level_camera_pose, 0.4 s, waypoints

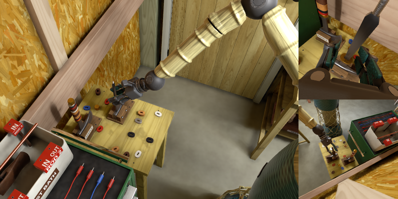R -155 1044 736, -78 62 8, 11 0 99, 49. Camera 1215, 0 82 57, 100 0 0
R461761434422562508511500599049

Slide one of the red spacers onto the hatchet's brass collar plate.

R469761432420559510513500599049
